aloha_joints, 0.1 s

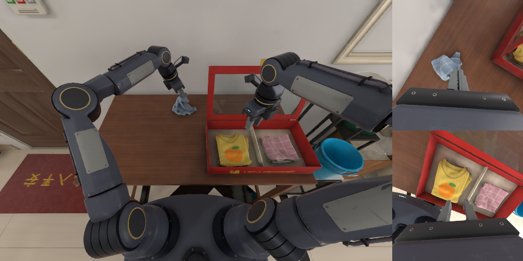R joints 38 10 59 104 -28 80 -2, 381 -209 217, 0 0 -100, 49 -87 0, 30. L joints 10 54 48 62 -45 71 -31, 627 69 157, 17 -31 -93, -89 -45 -2, 2. Torso joints 426. Base. Head 0 54. Camera 46 0 649, 58 0 -81, 0 -100 0
[0.174, 0.936, 0.842, 1.089, -0.785, 1.238, -0.537, 0.02, 0.668, 0.180, 1.025, 1.808, -0.492, 1.398, -0.031, 0.27, 0.426, 0.000, 0.000, 0.000, 0.001, 0.948]

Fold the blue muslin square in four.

[0.239, 0.824, 0.856, 1.196, -0.739, 1.182, -0.422, 0.00, 0.668, 0.180, 1.025, 1.808, -0.493, 1.398, -0.030, 0.27, 0.426, 0.000, 0.000, 0.000, 0.003, 0.948]
